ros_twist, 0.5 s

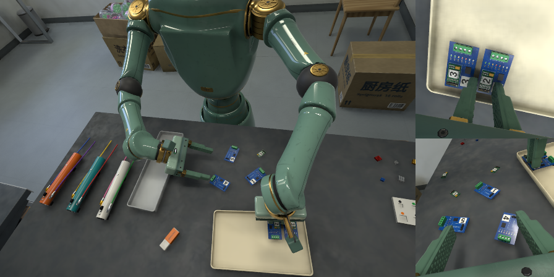R 547 169 70, -23 85 -48, 97 26 -1, 82. L 633 400 22, -2 2 -100, 29 -96 -3, 21. Camera 820 384 664, -49 -34 -80, -36 92 -17

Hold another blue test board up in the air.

right_twist: {linear: {x: 0.000, y: 0.000, z: 0.000}, angular: {x: 0.00, y: 0.00, z: 0.00}}
right_gripper: {position: 0.082}
left_twist: {linear: {x: -0.009, y: -0.007, z: 0.038}, angular: {x: 0.00, y: 0.00, z: -0.06}}
left_gripper: {position: 0.050}
